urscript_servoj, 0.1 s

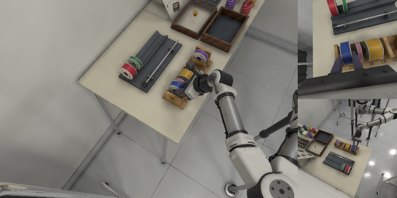R joints -80 99 92 142 119 61 -64, 669 25 95, 59 -10 -80, -15 -99 0, 27. Torso joints 639. Camera 574 469 894, 22 -38 -90, -91 -42 -5
servoj([-1.3936, 1.7346, 1.6115, 2.4805, 2.0780, 1.0672, -1.1209])
rq_move(191)
set_torso([0.639])

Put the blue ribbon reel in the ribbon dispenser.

servoj([-1.3845, 1.7122, 1.6679, 2.4802, 2.1453, 1.0590, -1.1408])
rq_move(255)
set_torso([0.640])
